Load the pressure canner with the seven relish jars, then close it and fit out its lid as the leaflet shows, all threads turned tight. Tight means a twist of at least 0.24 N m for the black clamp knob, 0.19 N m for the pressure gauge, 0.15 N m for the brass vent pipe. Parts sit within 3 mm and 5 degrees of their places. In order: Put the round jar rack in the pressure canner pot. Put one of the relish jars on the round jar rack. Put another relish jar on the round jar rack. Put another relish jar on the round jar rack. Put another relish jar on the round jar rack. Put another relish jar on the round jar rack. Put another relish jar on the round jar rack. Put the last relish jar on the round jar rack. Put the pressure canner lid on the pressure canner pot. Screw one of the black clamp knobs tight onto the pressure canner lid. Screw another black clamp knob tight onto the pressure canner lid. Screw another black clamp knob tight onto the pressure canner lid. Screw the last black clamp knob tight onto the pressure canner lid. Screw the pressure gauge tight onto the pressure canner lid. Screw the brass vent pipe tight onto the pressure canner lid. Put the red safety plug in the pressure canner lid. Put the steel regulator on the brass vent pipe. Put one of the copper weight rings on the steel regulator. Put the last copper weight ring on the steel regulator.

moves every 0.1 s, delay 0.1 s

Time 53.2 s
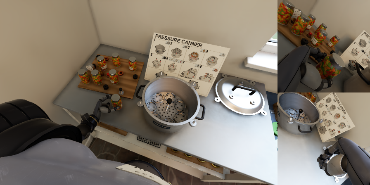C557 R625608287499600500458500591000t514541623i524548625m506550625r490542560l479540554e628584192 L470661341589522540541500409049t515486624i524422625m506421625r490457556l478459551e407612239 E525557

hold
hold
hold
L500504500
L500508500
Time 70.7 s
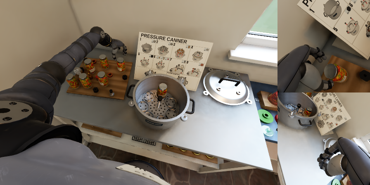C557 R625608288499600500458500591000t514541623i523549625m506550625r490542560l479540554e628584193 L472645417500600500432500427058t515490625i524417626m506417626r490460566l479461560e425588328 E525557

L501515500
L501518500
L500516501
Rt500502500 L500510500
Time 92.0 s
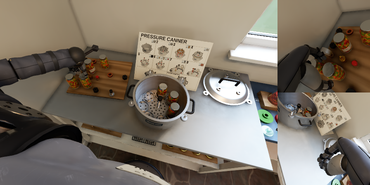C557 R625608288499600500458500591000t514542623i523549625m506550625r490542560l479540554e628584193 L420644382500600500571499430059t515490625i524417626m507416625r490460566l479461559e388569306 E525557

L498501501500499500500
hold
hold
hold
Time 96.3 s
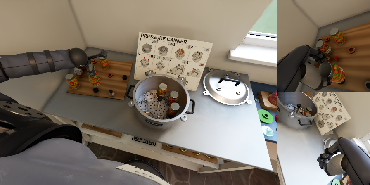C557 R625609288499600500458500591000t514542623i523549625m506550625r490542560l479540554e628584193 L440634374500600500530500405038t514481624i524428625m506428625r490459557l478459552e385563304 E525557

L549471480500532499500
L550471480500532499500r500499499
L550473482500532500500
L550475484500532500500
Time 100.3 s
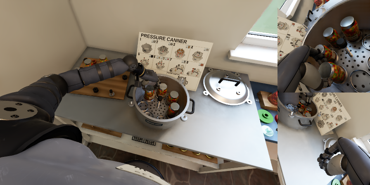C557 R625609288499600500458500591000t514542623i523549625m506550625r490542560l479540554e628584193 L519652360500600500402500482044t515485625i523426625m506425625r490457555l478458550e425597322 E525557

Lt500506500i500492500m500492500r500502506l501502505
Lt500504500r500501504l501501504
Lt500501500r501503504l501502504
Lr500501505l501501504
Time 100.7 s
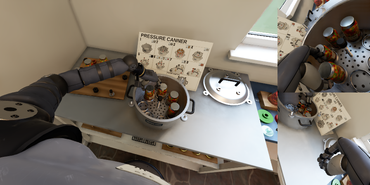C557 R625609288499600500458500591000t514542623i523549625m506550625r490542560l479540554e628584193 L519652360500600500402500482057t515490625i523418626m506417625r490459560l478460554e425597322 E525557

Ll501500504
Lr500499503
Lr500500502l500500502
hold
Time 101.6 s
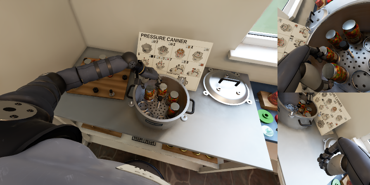C557 R625609288499600500458500591000t514542623i523549625m506550625r490542560l479540554e627584193 L517643360500600500402500480058t515490625i523417625m506417625r490460566l478461560e422594323 E525557

L464464516500488500500e469476499
L448481523499482500500
L441495529499479500500
L440503532500478500500
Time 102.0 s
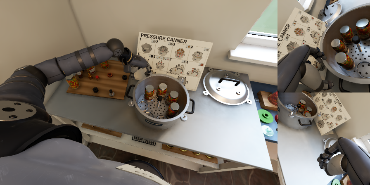C557 R625608288499600500458500591000t514542623i523549625m506550625r490542560l479540554e627584193 L501633368500600500408500462058t515490625i523417625m506417625r490460566l478461559e412586322 E525557

L443507537500478500500
L447507541500478500500
L451508545500478500500
L453510548500478500500
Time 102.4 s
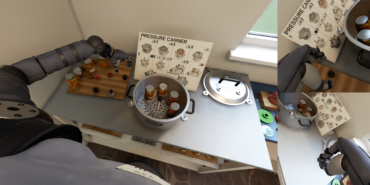C557 R625608288499600500458500591000t514542623i523549625m506550625r490542560l479540554e628584193 L478636384500600500425500434058t515490625i523417625m506417625r490460566l478461559e401580316 E525557

L454510551500478500500
L456510551500478501500
L457510550501478501500
L458510548501479501500
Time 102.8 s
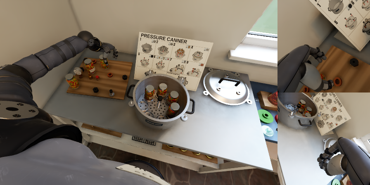C557 R625608288499600500458500591000t514542623i523549625m506550625r490542560l479540554e628584193 L456640408501600499453500412058t515490625i523417625m506417625r490460566l478461559e404582318 E525557

L463508543501481501500
L470507536501484500500
L480507525501489500500
L488506515500494501500
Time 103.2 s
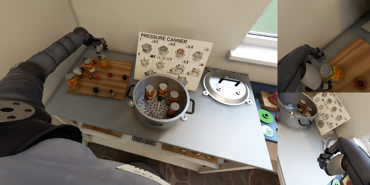C557 R625608288499600500458500591000t514542623i523549625m506550625r490542560l479540554e628584193 L443643422501600500474500403058t515490625i523417625m506417625r490460566l478461559e411583323 E525557

L495503507
hold
L501500500501500500500
hold
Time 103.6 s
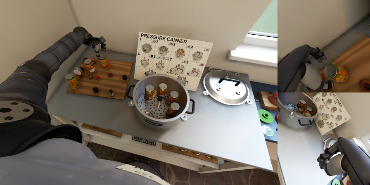C557 R625608288499600500458500591000t514542623i523549625m506550625r490542560l479540554e628584193 L441645424500600500477500403058t515490625i523417625m506417625r490460566l478461559e415584325 E525557

hold
hold
L501507501
L501515501
L501518501
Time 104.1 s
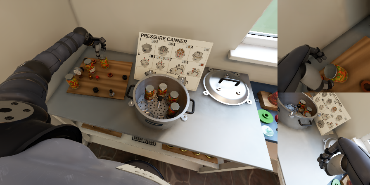C557 R625608288499600500458500591000t514542623i523549625m506550625r490542560l479540554e628584193 L441647425500600500477500403058t515490625i523417625m506417625r490460566l478461559e416585325 E525557

L500516500
L500510500
hold
hold
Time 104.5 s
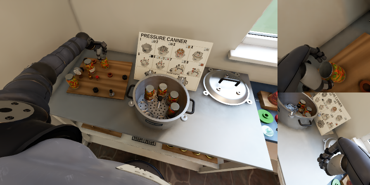C557 R625608288499600500458500591000t514542623i523549625m506550625r490542560l479540554e628584193 L441652425500600500477500403058t515490625i523417625m506417625r490460566l478461559e418587325 E525557

hold
hold
Lt500496500i500504500m500504500
Lt500495500i500505500m500505500
Lm500505500
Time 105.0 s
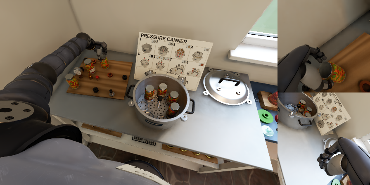C557 R625608288499600500458500591000t514542623i523549625m506550625r490542560l479540554e628584193 L441652425500600500477500403052t515487625i523420625m506420625r490460566l478461559e418587325 E525557

Lt500496500i500505500m500505500
Lt500496500i500505500m500505500
Lt500496500i500505500m500505500
Lt500500499i500505500m500505500
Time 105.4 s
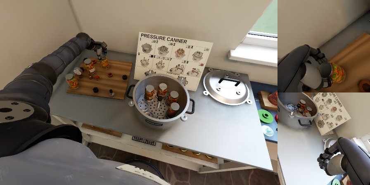C557 R625608288499600500458500591000t514542623i523549625m506550625r490542560l479540554e628584193 L441652425500600500477500403043t515484625i523426626m506426625r490460566l478461559e418587326 E525557

Lt500501500i500505500m500505500
Lt500494499i500503499m500502499
Lt501481497i500506498m500506498r500500498l501499498
Lt502470493i499510497m500510496r500500497
Lt503470492i499513497m500512496r500500497l501499497
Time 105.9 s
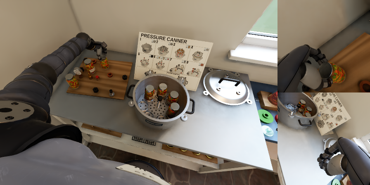C557 R625608288499600500458500591000t514542623i523549625m506550625r490542560l479540554e628584193 L441652425500600500477500403039t515483624i524428625m506428625r490460565l479461558e418587325 E525557

L500498500t503470492i498515497m500514495r500500497e498496501
L500489500r500500497l500500498
L502478499r500500497l500500498
L507464491500503500500r500500497l500500498
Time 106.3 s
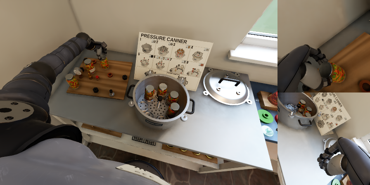C557 R625609287499600500458500591000t514542623i523549625m506550625r490542560l479540554e628584192 L441651424500600500477500403038t515481624i524428625m506428625r490460562l479460556e417586325 E525557

L513455481500506500500
L522460467500511500500r500499497l500499498
L531470455500515500500
L536477449500517500500
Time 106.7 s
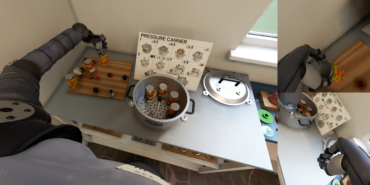C557 R625609288499600500458500591000t514542623i523549625m506550625r490542560l479540554e628584193 L448635415500600500466500406038t515481624i524428625m506428625r490459558l478459553e404579319 E525557

L537479448499517499500t503471492r500499499l500499498
L537481447499517499500e481484489
L537480447499518500500
L537480447499518500500r499499499
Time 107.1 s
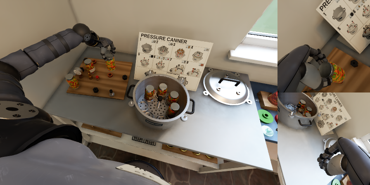C557 R625609287499600500458500591000t514542623i523549625m506550625r490542560l479540554e628584193 L462627396500600501447500415038t515481624i524428625m506428625r490458557l478458551e397574315 E525557

L537480448499518499500
L537480448499517499500
L537480449499517499500
L539481450500518500500
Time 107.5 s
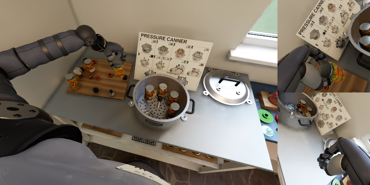C557 R625608288499600500458500591000t514542623i523549625m506550625r490542560l479540554e628584193 L478619374500600500427500432038t515481624i524428625m506428625r489458556l478458551e393571313 E525557

L541482450500518500500
L543484452499518499500
L545485454499518499500
L547487456500518500500
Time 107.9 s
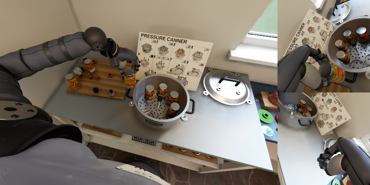C557 R625608288499600500458500591000t514542623i523549625m506550625r490542560l479540554e628584193 L494612353500600500412500453038t515481624i524428625m506428625r489458556l478458551e398574316 E525557

L549488457500518500500
L551490459499517500500e549517525
L551494460499517500500
L548508463500516500500
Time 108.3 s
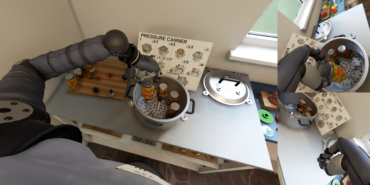C557 R625608288499600500458500591000t514542623i523549625m506550625r490542560l479540554e628584193 L515607335500600500403500477038t515481624i524428625m506428625r489458556l478458551e416583326 E525557

L543524467500515499500
L530543477500510499500
L516555487500505499500
L505559495500502499500
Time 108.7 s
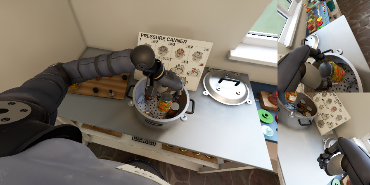C557 R625609288499600500458500591000t514542623i523549625m506550625r490542560l479540554e627584193 L533617321500600500400500498038t515481624i524428625m506428625r489458556l478458551e433592329 E525557

L500555499
L498542501
L499528500500500500500
L500513500
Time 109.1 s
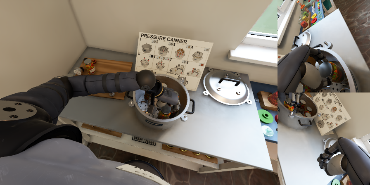C557 R625608287499600500458500591000t514542623i523549625m506550625r490542560l479540554e628584193 L535641320500600500400500500038t515481624i524428625m506428625r489458556l478458551e431601321 E525557

hold
hold
hold
hold
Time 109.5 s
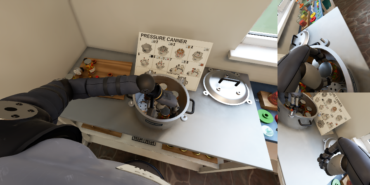C557 R625609288499600500458500591000t514542623i523549625m506550625r490542560l479540554e627584193 L535643320500600500400500500038t515481624i524428625m506428625r489458556l478458551e431601321 E525557

hold
L499498500
hold
hold
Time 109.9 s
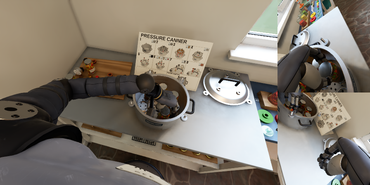C557 R625609288499600500458500591000t514542623i523549625m506550625r490542560l479540554e627584193 L534643320500600500400500500038t515481624i524428625m506428625r489458556l478458551e431601321 E525557

hold
L500507500
L501514501
L501517500499500500500
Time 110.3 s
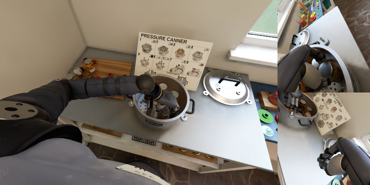C557 R625609288499600500458500591000t514542623i523549625m506550625r490542560l479540554e628584193 L535646320500600500400500500038t515481624i524428625m506428625r489458556l478458551e431602320 E525557

L500514500
L499512499
L500509499
L500505499
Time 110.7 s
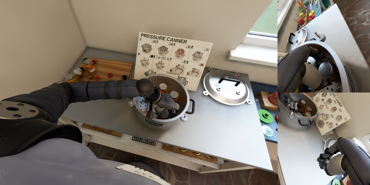C557 R625608288499600500458500591000t514542623i523549625m506550625r490542560l479540554e628584193 L535652320500600499400500500038t515481624i524428625m506428625r489458556l478458551e431604318 E525557

L500501500
Lt504471492i498515496r500499500
hold
L500500500t503478495i498512497m500511497
